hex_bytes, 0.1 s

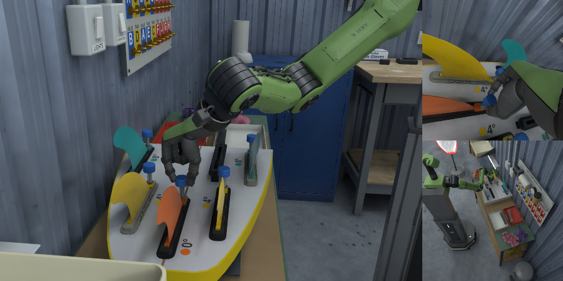R -52 327 641, 0 100 0, -78 -1 63, 9, tips 10 30 125, 20 64 126, 7 45 70, -10 42 62. Base. Camera 485, 0 36 93, 100 -1 0

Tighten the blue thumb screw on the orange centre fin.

800800800800800800FFF800800800800800800800800800800800800800800800
